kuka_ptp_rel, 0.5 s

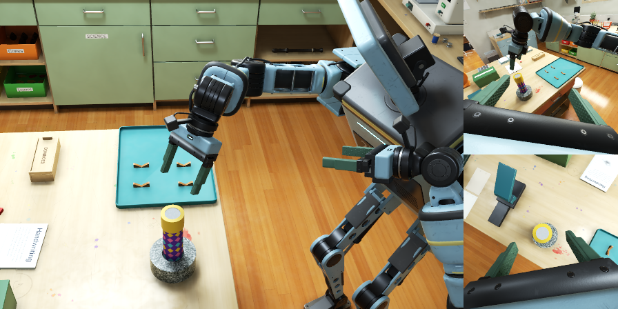R joints 130 16 -71 61 74 -88 -153, 708 -107 298, 45 12 -88, 28 -96 1, 90. L joints 99 39 -21 133 -96 76 2, 432 95 409, 47 -82 -32, -86 -36 -35, 110. Torso joints 353. Camera 1092 644 1091, -44 -63 -65, -85 52 6

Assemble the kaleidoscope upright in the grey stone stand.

END
